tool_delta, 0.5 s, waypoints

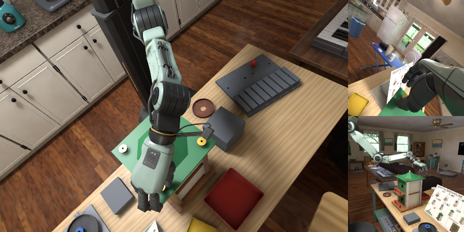R -136 566 104, -11 97 -23, -44 -25 -86, 43, tips 20 22 149, 30 84 150, 8 83 150, -13 48 79. Base. Camera 915, -15 85 51, 98 18 0

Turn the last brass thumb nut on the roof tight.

R486531506499500500491t501509499i500501500m500500500r500500500 B500500500
